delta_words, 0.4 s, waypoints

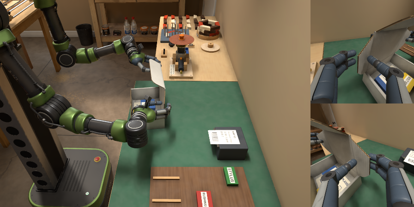R 14 648 771, 65 25 72, 74 0 -67, 25, tips 0 -21 145, 12 21 146, -12 20 147. L -14 648 1062, 82 24 -52, -54 0 -84, 26, tips 0 20 144, 12 -22 146, -12 -22 146. Base. Camera 813, -2 64 77, 100 3 0

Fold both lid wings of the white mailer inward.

R away 2 tipaway 0 close 14t500508500i500494500m500492500 L right 2 near 4 tipaway 0 close 11t500496501i500507500m500507500 B500500500
